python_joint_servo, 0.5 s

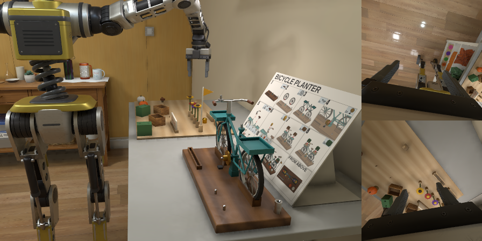R joints 51 122 -78 101 106 -66 7, 175 -605 205, -2 0 -100, -49 -87 1, 73. L joints 122 53 -96 117 116 -98 65, 354 197 382, 0 0 -100, 0 -100 0, 110. Torso joints 484. Base. Camera -1153 -301 404, 94 -16 -30, -16 -99 1
right.servo_j([0.891, 2.126, -1.364, 1.758, 1.849, -1.159, 0.121])
right.gripper.move(0.073)
left.servo_j([2.131, 0.917, -1.684, 2.039, 2.024, -1.714, 1.137])
left.gripper.move(0.110)
torso.move(0.484)
base.move(0.000, 0.000, 0.000)

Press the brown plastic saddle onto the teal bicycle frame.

right.servo_j([0.825, 1.815, -1.209, 1.771, 1.669, -1.186, 0.229])
